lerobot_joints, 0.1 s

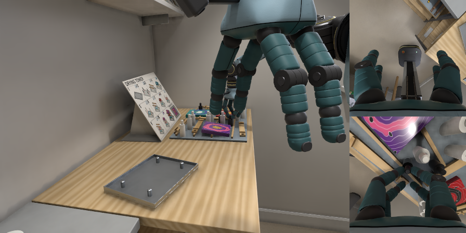R joints 73 131 -109 77 110 -62 16, 31 -713 61, 0 0 -100, 23 -97 0, 10, tips 19 -13 131, 19 13 131, -19 13 131, -19 -13 131. L joints 107 17 -88 76 -76 101 -29, 497 40 303, 0 0 -100, 0 -100 0, 112, tips 19 66 131, 19 -66 131, -19 -66 131, -19 66 131. Torso joints 710. Base. Camera 667 241 372, -32 -91 -26, -94 35 -6
{"right_j1.pos": 72.9, "right_j2.pos": 130.6, "right_j3.pos": -109.0, "right_j4.pos": 77.4, "right_j5.pos": 109.9, "right_j6.pos": -62.1, "right_j7.pos": 16.4, "right_grip.pos": 9, "right_thumb_x.pos": 18.6, "right_thumb_y.pos": -13.1, "right_thumb_z.pos": 131.4, "right_index_x.pos": 18.6, "right_index_y.pos": 13.3, "right_index_z.pos": 131.3, "right_middle_x.pos": -18.6, "right_middle_y.pos": 12.6, "right_middle_z.pos": 131.0, "right_ring_x.pos": -18.6, "right_ring_y.pos": -12.6, "right_ring_z.pos": 131.1, "left_j1.pos": 107.1, "left_j2.pos": 16.9, "left_j3.pos": -87.5, "left_j4.pos": 76.1, "left_j5.pos": -75.7, "left_j6.pos": 101.0, "left_j7.pos": -29.1, "left_grip.pos": 100, "left_thumb_x.pos": 18.6, "left_thumb_y.pos": 66.1, "left_thumb_z.pos": 131.0, "left_index_x.pos": 18.6, "left_index_y.pos": -66.1, "left_index_z.pos": 131.0, "left_middle_x.pos": -18.6, "left_middle_y.pos": -66.1, "left_middle_z.pos": 131.0, "left_ring_x.pos": -18.6, "left_ring_y.pos": 66.1, "left_ring_z.pos": 131.0, "t1.pos": 710.2, "forward.pos": 0.0, "left.pos": 0.0, "turn_left.pos": 0.0}

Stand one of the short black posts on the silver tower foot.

{"right_j1.pos": 72.9, "right_j2.pos": 130.6, "right_j3.pos": -109.0, "right_j4.pos": 77.4, "right_j5.pos": 109.9, "right_j6.pos": -62.1, "right_j7.pos": 16.4, "right_grip.pos": 0, "right_thumb_x.pos": 18.6, "right_thumb_y.pos": -4.1, "right_thumb_z.pos": 127.4, "right_index_x.pos": 18.6, "right_index_y.pos": -0.7, "right_index_z.pos": 125.2, "right_middle_x.pos": -18.6, "right_middle_y.pos": -0.4, "right_middle_z.pos": 125.0, "right_ring_x.pos": -18.6, "right_ring_y.pos": 0.4, "right_ring_z.pos": 125.0, "left_j1.pos": 107.1, "left_j2.pos": 16.9, "left_j3.pos": -87.5, "left_j4.pos": 76.1, "left_j5.pos": -75.7, "left_j6.pos": 101.0, "left_j7.pos": -29.1, "left_grip.pos": 100, "left_thumb_x.pos": 18.6, "left_thumb_y.pos": 66.1, "left_thumb_z.pos": 131.0, "left_index_x.pos": 18.6, "left_index_y.pos": -66.1, "left_index_z.pos": 131.0, "left_middle_x.pos": -18.6, "left_middle_y.pos": -66.1, "left_middle_z.pos": 131.0, "left_ring_x.pos": -18.6, "left_ring_y.pos": 66.1, "left_ring_z.pos": 131.0, "t1.pos": 710.2, "forward.pos": 0.0, "left.pos": 0.1, "turn_left.pos": 0.0}
